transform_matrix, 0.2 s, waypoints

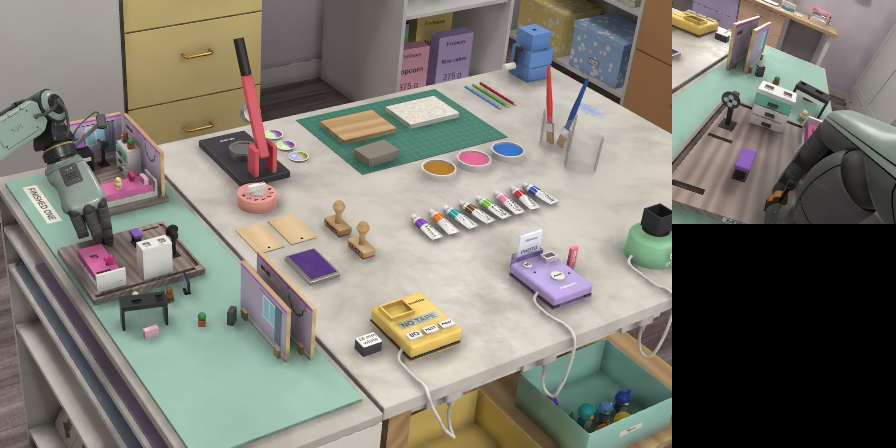R 459 280 801, 26 -1 -97, 8 -100 3, 1, tips 20 40 148, 22 68 151, 8 53 81, -13 50 72. Camera 251 -1519 1951, 30 79 -53, 95 -32 5
matrix: 0.964 0.077 0.256 0.459 0.082 -0.997 -0.009 0.280 0.254 0.030 -0.967 0.801; gripper: 0.001; thumb: 0.020 0.040 0.148; index: 0.022 0.068 0.151; middle: 0.008 0.053 0.081; ring: -0.013 0.050 0.072

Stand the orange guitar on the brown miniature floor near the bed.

matrix: 0.964 0.077 0.256 0.459 0.082 -0.997 -0.010 0.280 0.254 0.031 -0.967 0.801; gripper: 0.012; thumb: 0.020 0.033 0.149; index: 0.021 0.076 0.149; middle: 0.008 0.053 0.087; ring: -0.013 0.048 0.078
